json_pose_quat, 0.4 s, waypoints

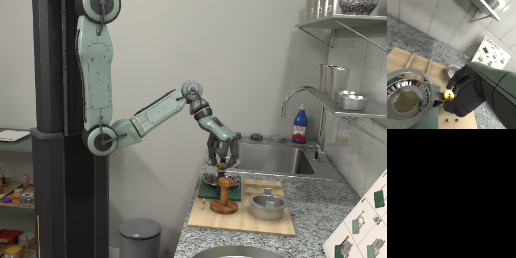R 267 366 1053, -2 0 -100, 94 35 -1, 28, tips 19 32 149, 31 80 150, 8 78 150, -13 52 68. Base. Camera 1224 -584 1466, -74 63 -22, 64 77 5
{"arm": {"position": [0.267, 0.366, 1.053], "rotation": [0.008, -0.569, -0.822, 0.003], "gripper": 0.028, "thumb": [0.019, 0.032, 0.149], "index": [0.031, 0.080, 0.150], "middle": [0.008, 0.078, 0.150], "ring": [-0.013, 0.052, 0.068]}, "base": [0.000, 0.000, 0.000]}

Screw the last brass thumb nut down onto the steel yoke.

{"arm": {"position": [0.267, 0.368, 1.053], "rotation": [0.010, -0.328, -0.945, -0.002], "gripper": 0.039, "thumb": [0.019, 0.027, 0.149], "index": [0.031, 0.084, 0.150], "middle": [0.008, 0.085, 0.150], "ring": [-0.013, 0.050, 0.077]}}
